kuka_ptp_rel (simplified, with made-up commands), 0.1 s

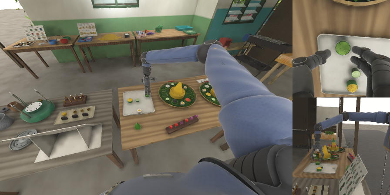R joints 91 29 -110 78 -72 5 -35, 885 -204 851, 0 0 -100, -100 9 0, 54, tips 0 -39 176, 15 38 178, -15 38 178. Torso joints 738. Base. Camera 132 -21 1557, 68 -16 -72, -23 -97 0

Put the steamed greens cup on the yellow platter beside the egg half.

PTP_REL {A1 -0.15, A2 0.10, A3 -0.03, A4 0.12, A5 0.14, A6 -0.15, A7 0.02}
